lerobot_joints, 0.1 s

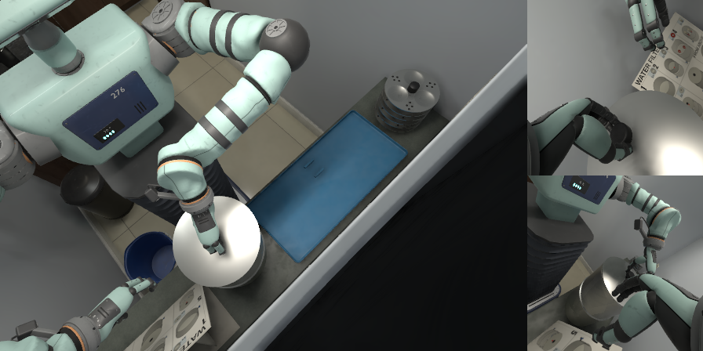R joints 85 77 -75 99 159 -85 -40, 422 -216 380, 0 0 -100, -17 99 0, 56, tips 12 5 105, 18 74 105, 3 74 105. L joints 103 41 -85 114 88 -80 107, 425 -27 344, 0 -2 -100, -94 34 0, 26, tips 13 -18 104, 17 -58 106, 3 -56 104. Torso joints 371. Base. Camera 611 15 989, -31 20 -93, 68 73 -7
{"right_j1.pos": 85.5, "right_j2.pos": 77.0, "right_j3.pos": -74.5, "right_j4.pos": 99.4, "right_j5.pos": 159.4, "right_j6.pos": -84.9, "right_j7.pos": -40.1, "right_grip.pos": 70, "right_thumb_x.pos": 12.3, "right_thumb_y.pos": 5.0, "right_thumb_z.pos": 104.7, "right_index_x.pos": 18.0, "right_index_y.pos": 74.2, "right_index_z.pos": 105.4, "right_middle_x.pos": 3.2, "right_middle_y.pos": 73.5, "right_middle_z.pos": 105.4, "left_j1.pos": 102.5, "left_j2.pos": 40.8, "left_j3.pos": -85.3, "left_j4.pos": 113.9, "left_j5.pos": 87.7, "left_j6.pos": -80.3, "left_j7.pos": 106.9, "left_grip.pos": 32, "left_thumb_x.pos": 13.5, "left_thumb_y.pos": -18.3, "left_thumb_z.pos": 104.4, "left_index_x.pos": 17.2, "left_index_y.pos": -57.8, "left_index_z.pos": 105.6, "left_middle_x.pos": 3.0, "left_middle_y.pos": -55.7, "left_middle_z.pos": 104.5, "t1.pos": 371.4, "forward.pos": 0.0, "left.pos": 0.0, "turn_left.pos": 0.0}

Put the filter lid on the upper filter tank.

{"right_j1.pos": 85.6, "right_j2.pos": 76.9, "right_j3.pos": -74.5, "right_j4.pos": 99.3, "right_j5.pos": 159.4, "right_j6.pos": -84.9, "right_j7.pos": -40.0, "right_grip.pos": 70, "right_thumb_x.pos": 12.4, "right_thumb_y.pos": 5.2, "right_thumb_z.pos": 104.7, "right_index_x.pos": 18.0, "right_index_y.pos": 74.9, "right_index_z.pos": 105.3, "right_middle_x.pos": 3.2, "right_middle_y.pos": 73.7, "right_middle_z.pos": 105.4, "left_j1.pos": 102.8, "left_j2.pos": 41.1, "left_j3.pos": -85.1, "left_j4.pos": 113.8, "left_j5.pos": 88.2, "left_j6.pos": -80.4, "left_j7.pos": 106.4, "left_grip.pos": 14, "left_thumb_x.pos": 15.3, "left_thumb_y.pos": -39.6, "left_thumb_z.pos": 98.4, "left_index_x.pos": 17.3, "left_index_y.pos": -42.9, "left_index_z.pos": 101.5, "left_middle_x.pos": 3.4, "left_middle_y.pos": -50.8, "left_middle_z.pos": 103.0, "t1.pos": 371.3, "forward.pos": 0.0, "left.pos": 0.1, "turn_left.pos": 0.0}
